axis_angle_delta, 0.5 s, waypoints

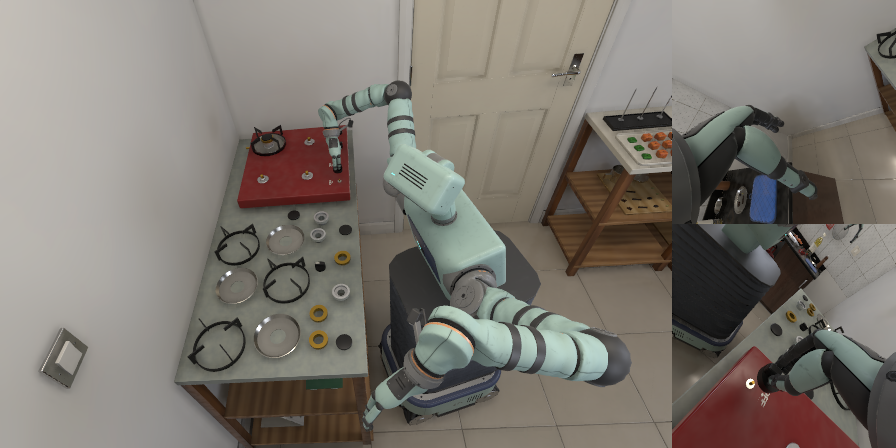R 244 -548 142, 0 0 -100, 26 96 0, 7, tips 13 28 105, 17 47 106, 4 49 105. L 399 426 385, 0 0 -100, -97 -25 0, 81, tips 13 10 103, 18 -89 104, 3 -90 105. Base. Camera 489 643 1118, -12 -67 -73, -96 27 -9

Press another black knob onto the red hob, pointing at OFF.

right position: -0.1 0.0 -0.7; rotation: -0.68 0.70 0.24 0.3; gripper: 0.0; thumb: 0.2 1.7 -0.6; index: 0.0 -1.2 -0.5; middle: -0.1 -0.4 -0.2
left position: 0.0 0.0 0.0; rotation: -0.95 0.31 0.05 0.1
base: 0.0 0.0 0.0
